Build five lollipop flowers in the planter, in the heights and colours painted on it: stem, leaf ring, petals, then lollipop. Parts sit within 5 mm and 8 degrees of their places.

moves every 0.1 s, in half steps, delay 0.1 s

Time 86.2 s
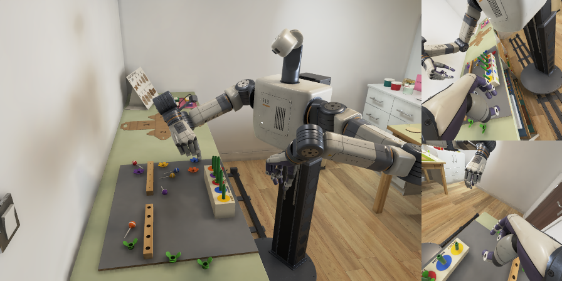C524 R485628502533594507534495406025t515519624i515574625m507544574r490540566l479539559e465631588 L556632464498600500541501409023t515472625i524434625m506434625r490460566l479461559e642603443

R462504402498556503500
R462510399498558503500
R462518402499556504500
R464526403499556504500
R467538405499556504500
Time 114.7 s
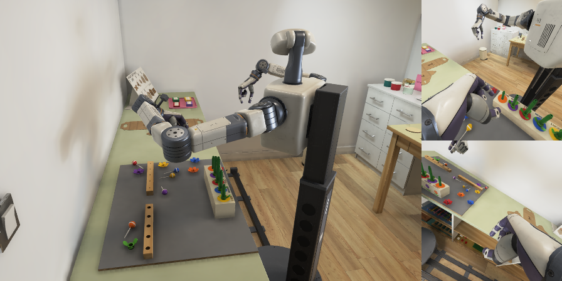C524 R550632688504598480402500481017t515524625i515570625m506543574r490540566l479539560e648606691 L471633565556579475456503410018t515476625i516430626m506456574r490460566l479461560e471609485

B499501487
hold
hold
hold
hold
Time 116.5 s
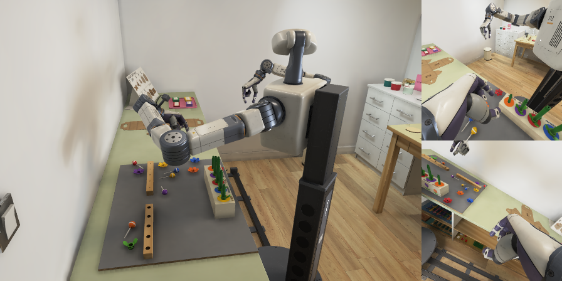C524 R555632689503598480401500484017t515524625i515570625m506543574r490540566l479539560e653606688 L470634571557580481463504407018t515476625i516430626m506456574r490460566l479461560e469615489

L484508508503478502500e512534494
L481508506503476500500e516538492
L477510501503474500500e518540488
L472510497503470500500e522538484
L467512494503466500500e524540483
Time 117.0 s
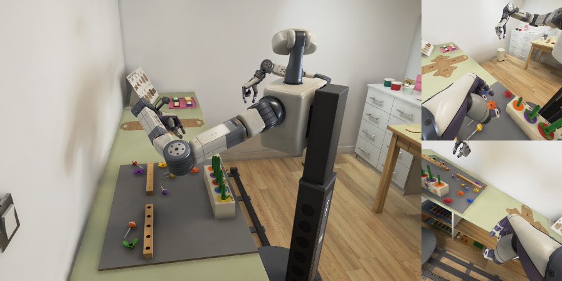C524 R555632689503598480401500484017t515524625i515570625m506543574r490540566l479539560e653606688 L465637573559581495483506402018t515476625i516430626m506456574r490460566l479461560e472624487

L464512489503464500500e527540483
L460512481504462498500e532542479
L455512473502458497500e535540476
L452514463500456497500e537536472
L447514454500454497500e541534470
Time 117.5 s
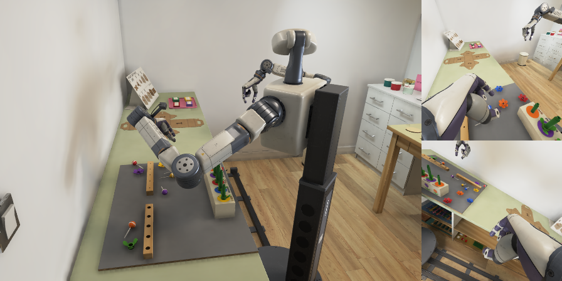C524 R554633689503598480401500484017t515524625i515570625m506543574r490540566l479539560e653606688 L455640570558580517516509402018t515476625i516430626m506456574r490460566l479461560e480634482

L445514443500452497500e545532468
L445514433500450497500e549530466
L444514423500448497500e551526463
L445512411497446498500e552520461
L446510400496446499500e556516459
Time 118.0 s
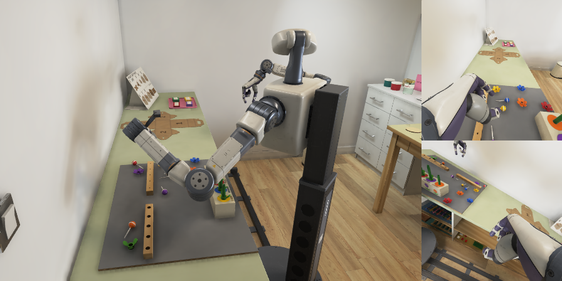C524 R554632689503598480401500484017t515524625i515570625m506543574r490540566l479539560e653606688 L441643555548578540557507418018t515476625i516430626m506456574r490460566l479461560e492642474

L449508392496446499500
L455506384494446501500
L462500379494448501500e555500461
L471496373492448501500e555492458
L479494372492450501500e556488459
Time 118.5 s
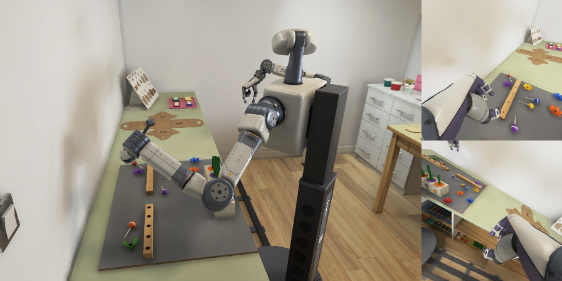C524 R554632689503598480401500484017t515524625i515570625m506543574r490540566l479539560e653606688 L428645527524579556589505455018t515476625i516430626m506456574r490460566l479461560e506645464

L488492376493452500500e554488463
L496488379491454499500e553484464
L503486386491458499500e548482468
L508484393491462499500e547478469
L513482403491464499500e544476473
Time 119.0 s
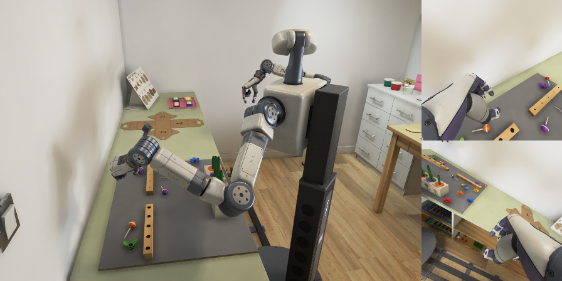C524 R554632689503598480401500484017t515524625i515570625m506543574r490540566l479539560e653606688 L424643495500583555600502496018t515476625i516430626m506456574r490460566l479461560e520642455

L514480412491468499500e540476475
L514478422491472499500e535476479
L516478430493474500500e531476481
L516478440494476501500e529478484
L513480448494480501500e525480486
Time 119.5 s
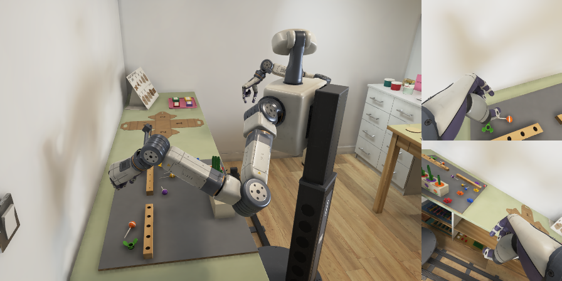C524 R554632689503598480401500484017t515524625i515570625m506543574r490540566l479539560e653606688 L427637472486587547597502524018t515476625i516430626m506456574r490460566l479461560e530636448

L512480457494484501500e518482488
L509484467494488501500e516486492
L508488476497490500500e512488494
L504490484497494500500
L503496492
